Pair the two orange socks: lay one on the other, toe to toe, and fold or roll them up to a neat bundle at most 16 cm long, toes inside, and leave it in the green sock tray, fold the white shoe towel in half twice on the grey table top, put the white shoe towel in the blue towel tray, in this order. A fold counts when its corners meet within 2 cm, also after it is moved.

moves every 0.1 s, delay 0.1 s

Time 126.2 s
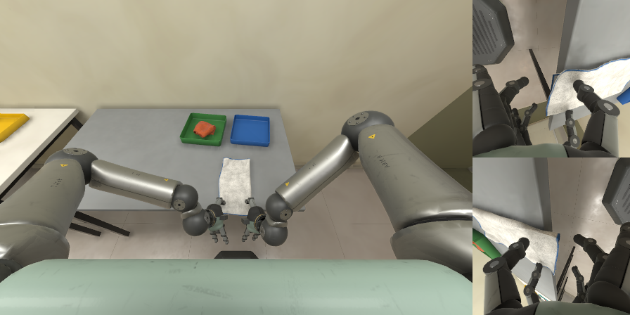C553 R513670304476584549500550414074t500453645i523602629m500545647r477602629e579567319 L485670303524590536500463593074t500547645i523399631m500455647r477398629e398583304 E500553

Li500498498
L501501499i500499499
L501501500
Li500498498
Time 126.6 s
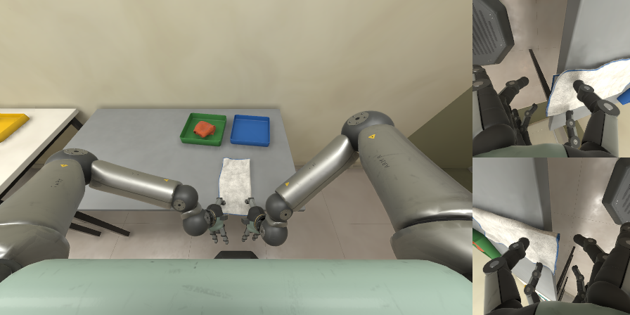C553 R513670304476584549500550414074t500453645i523602629m500545647r477602629e579567319 L485671303524590536500463593074t500547645i523399631m500455647r477398629e398583304 E500553

L500500500
hold
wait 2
L501500499
hold
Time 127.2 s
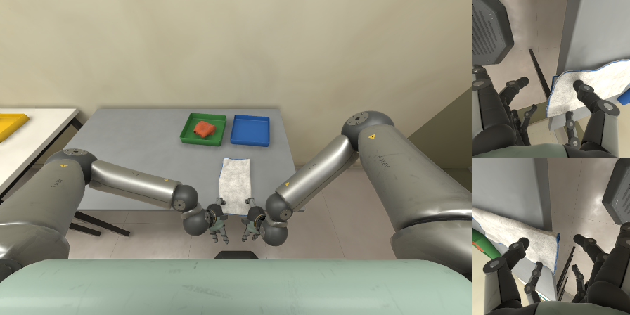C553 R513670304476584549500550414074t500453645i523602629m500545647r477602629e579567319 L485671303524590536500463593074t500547645i523399631m500455647r477398629e397583304 E500553

L501500499
L501500500
L501501500
hold
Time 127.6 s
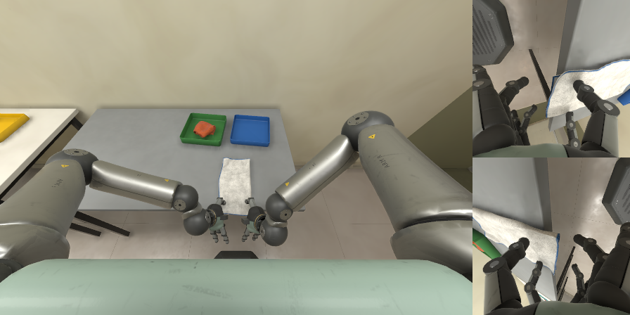C553 R513670304476584549500550414074t500453645i523602629m500545647r477602629e579567319 L485672303524590536500463593074t500547645i523399631m500455647r477398629e398584304 E500553

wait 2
L500500499
hold
L501501500
hold
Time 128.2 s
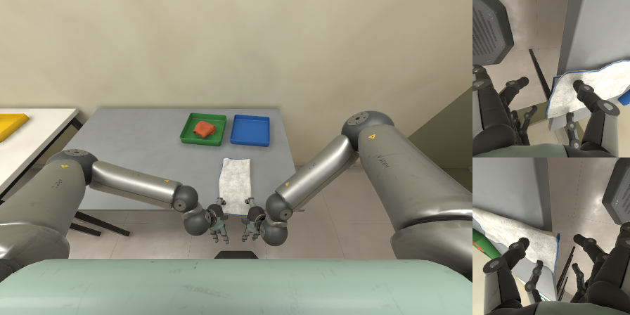C553 R513670304476584549500550414074t500453645i523602629m500545647r477602629e579567319 L485672303524590536500463593074t500547645i523399631m500455647r477398629e398584304 E500553

L501501500
hold
hold
L500500499
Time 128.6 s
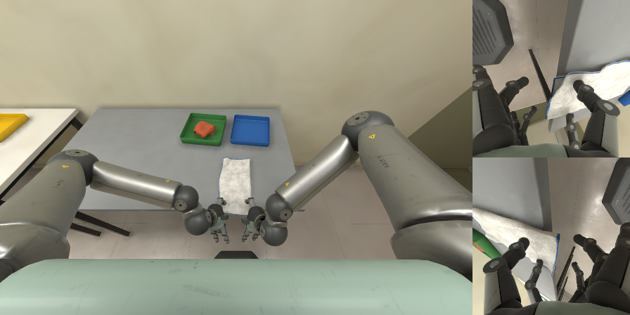C553 R513670304476584549500550414074t500453645i523602629m500545647r477602629e579567319 L486673304524590536500463593074t500547645i523399631m500455647r477398629e398584304 E500553

hold
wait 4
L501501500
hold
L500500499
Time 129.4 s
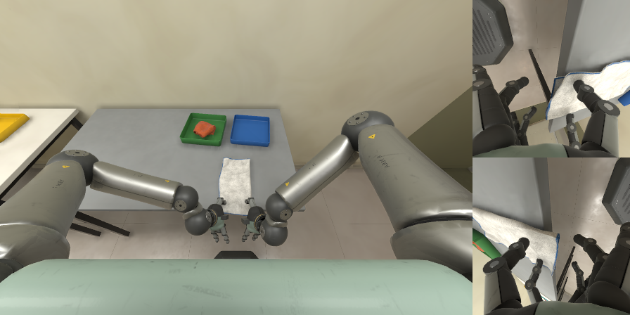C553 R513670304476584549500550414074t500453645i523602629m500545647r477602629e579567319 L486673304524590536500462593075t500547645i523399631m500455647r477398629e398584304 E500553

L500500499t500499500
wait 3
L500500498
L500501497
L501501495t500498500
L501501495
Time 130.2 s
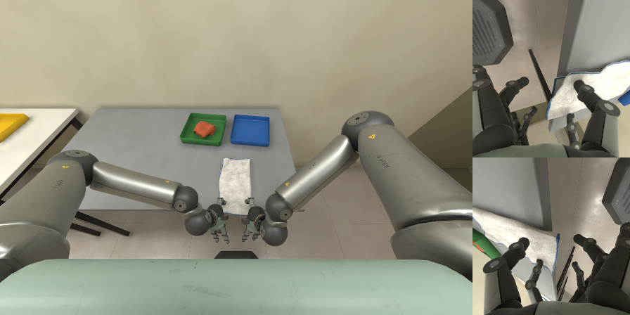C553 R513670304476584549500550414074t500453645i523602629m500545647r477602629e579567319 L486673303524590536500462593075t500548645i523399631m500455647r477398629e398584304 E500553

L501501496
L500501497
L500501497t500497500
Lt500496500
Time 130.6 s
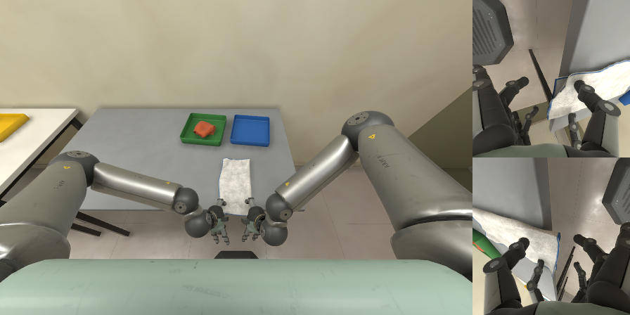C553 R513670304476584549500550414074t500453645i523602629m500545647r477602629e579567319 L486673302524590537500462593076t500548645i523399631m500455647r477398629e398585304 E500553

hold
hold
R500501502e502498500 L500498499
R500502506e504496500 L500495500501500500500t500495500
R501502510500501501500e510496498 L501495505505500499500
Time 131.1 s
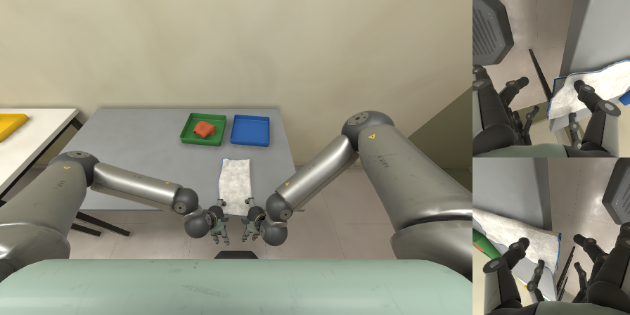C553 R513670305476584549500550414074t500453645i523602629m500545647r477602629e579566319 L486673302524590536500462593075t500547645i523399631m500455647r477398629e398585304 E500553

R500501512e515499496 L500496511509501500500t500500501
R500501513e514500495 L499499516509501500500t500502500
R500501513e510498497 L499501520507500500500
R500500510e508500496 L500501519
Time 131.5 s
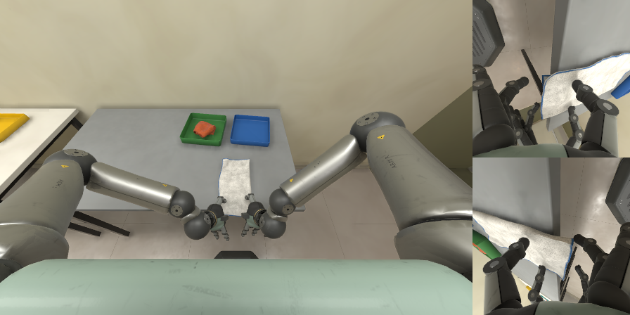C553 R513672311476584549499550414074t500453645i523602629m500545647r477602629e585566317 L486672308525585546501452588073t500545645i523399631m500455647r477398629e397581305 E500553

R500500507e508501497 L500500514t500501500
Re504502497 L500500506
hold
hold
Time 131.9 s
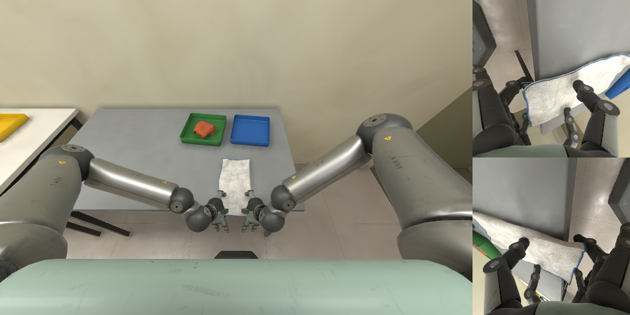C553 R513672313476584549499550413074t500453645i523602629m500545647r477602629e587567316 L485672313525584548501451587074t500546645i523399631m500455647r477398629e396580305 E500553

R500499499
Rt500501500m500498500 Lt500499500i500498498m500502500
R500498498500499500500t500505500m500495500e504502497 L500499497501500500500t500495500m500505500
R500497496500499499500e507507496 L500498495
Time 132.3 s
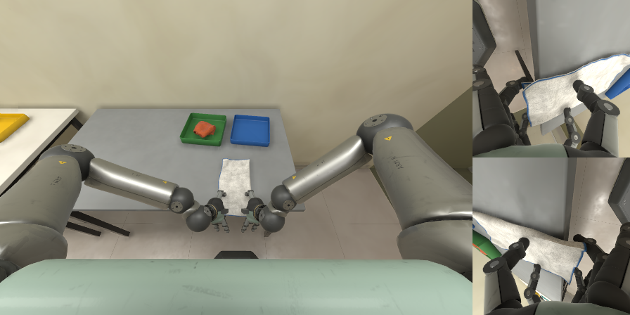C553 R513672313476584549499550413071t500454645i523602629m500543647r477602629e588567316 L486672313525584548501450587071t500545645i523400631m500456647r477398629e397580305 E500553

R500497495m500495500e508509495 L501496495m500505500
R500496496t500504500m500495500e508507495 L500495497t500496500m500505500
R500495497t500504500m500495500e506504497 L500496497t500495500m500505500
R500495497t500505500m500495500 L500496496m500505500
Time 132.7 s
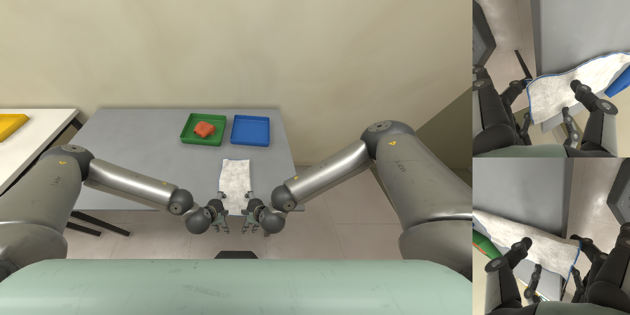C553 R513670312476584549500550413061t500459645i523602629m500538647r477602629e591570314 L486671312525584548501450587060t500540645i523400631m500462647r477398629e396580305 E500553

R499495496t500505500m500495500 L500495496t500495500m500505500
R500496496t500505500m500495500 L500495497t500495500m500505500
R500496497t500505500m500495500 L500496497t500495500m500505500
R500495497t500505500m500495500 L500496497t500495500m500505500
